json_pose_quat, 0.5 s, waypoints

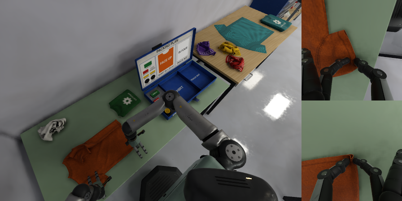R 459 -3 21, -9 0 -100, -100 -1 9, 6, tips 0 -14 145, 23 102 130, 0 10 147, -23 102 129. L 376 328 20, 11 4 -99, -99 0 -11, 9, tips 0 14 145, 23 -99 132, 0 -12 146, -23 -102 129. Base. Camera 213 91 1053, 38 -35 -85, -65 -76 3
{"right": {"position": [0.459, -0.003, 0.021], "rotation": [0.033, 0.711, -0.702, -0.030], "gripper": 0.006, "thumb": [0.000, -0.014, 0.145], "index": [0.023, 0.102, 0.130], "middle": [0.000, 0.010, 0.147], "ring": [-0.023, 0.102, 0.129]}, "left": {"position": [0.376, 0.328, 0.020], "rotation": [0.054, -0.708, 0.704, -0.023], "gripper": 0.009, "thumb": [0.000, 0.014, 0.145], "index": [0.023, -0.099, 0.132], "middle": [0.000, -0.012, 0.146], "ring": [-0.023, -0.102, 0.129]}, "base": [0.000, 0.000, 0.000]}

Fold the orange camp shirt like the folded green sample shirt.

{"right": {"position": [0.462, -0.003, 0.018], "rotation": [0.033, 0.712, -0.701, -0.030], "gripper": 0.000, "thumb": [0.000, -0.010, 0.145], "index": [0.023, 0.102, 0.129], "middle": [0.000, 0.000, 0.147]}, "left": {"position": [0.380, 0.329, 0.019], "gripper": 0.000, "thumb": [0.000, 0.006, 0.145], "index": [0.023, -0.102, 0.129], "middle": [0.000, -0.003, 0.147]}, "base": [0.000, 0.000, -0.001]}
